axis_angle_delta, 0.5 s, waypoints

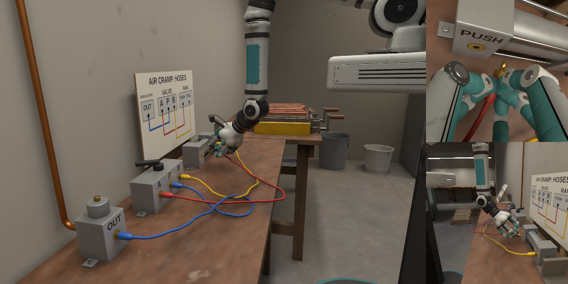R 601 69 61, 71 -2 -70, -29 -92 -26, 5, tips 0 -10 139, 7 -3 137, 5 7 139, -2 13 141, -11 -10 141. Base. Camera -12 891 380, 58 -77 -27, -80 -60 -4

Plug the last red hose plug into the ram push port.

position: -1.1 1.4 -0.5; rotation: -0.12 0.10 0.99 17.0; gripper: 1.4; thumb: 0.0 1.7 -1.3; index: -2.3 0.8 -2.2; middle: -1.6 -2.2 -2.5; ring: 1.4 -3.0 -3.0; little: 3.0 1.8 -3.0
base: 0.0 0.0 0.0
